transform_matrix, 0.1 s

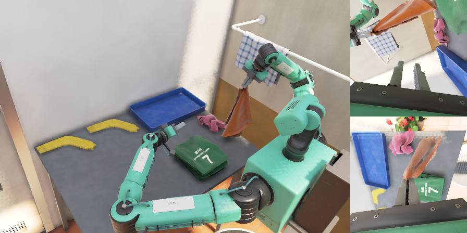R 465 -248 404, 33 2 -95, -94 -14 -33, 3. L 557 87 236, 9 -100 -5, 58 9 -81, 22. Base. Camera -153 866 1100, 55 -57 -61, -67 -74 9
right matrix: 0.140 -0.935 0.325 0.465 -0.990 -0.140 0.023 -0.248 0.024 -0.325 -0.945 0.404; gripper: 0.003
left matrix: -0.812 0.577 0.087 0.557 -0.044 0.090 -0.995 0.087 -0.582 -0.812 -0.048 0.236; gripper: 0.022
base: 0.000 0.000 0.000

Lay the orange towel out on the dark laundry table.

right matrix: 0.139 -0.935 0.327 0.465 -0.990 -0.139 0.024 -0.248 0.023 -0.327 -0.945 0.405; gripper: 0.000
left matrix: -0.724 0.687 0.061 0.550 0.005 0.093 -0.996 0.060 -0.690 -0.720 -0.070 0.227
